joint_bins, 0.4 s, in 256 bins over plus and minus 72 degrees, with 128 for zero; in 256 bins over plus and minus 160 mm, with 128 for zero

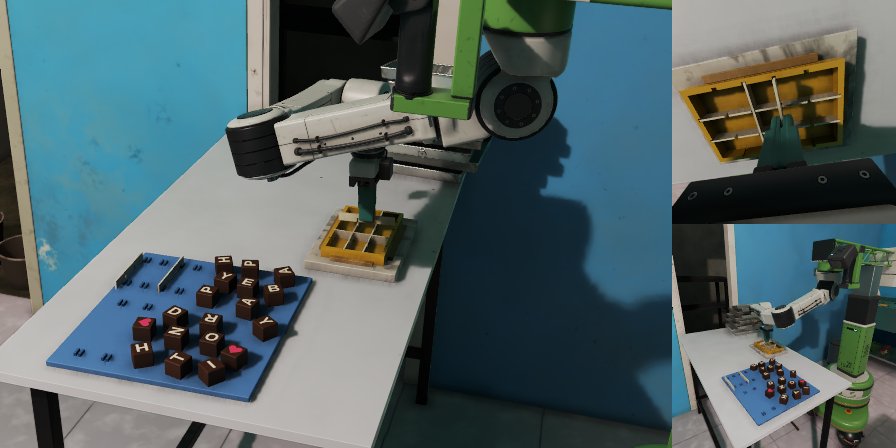R joints -13 74 100 113 -74 -87 79, 578 -270 64, -5 0 -100, -1 -100 0, 2. Torso joints 388. Base. Camera 289 1256 811, 20 -87 -45, -97 -24 4

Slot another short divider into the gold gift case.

128 127 129 127 129 129 129 1 128 128 128 128
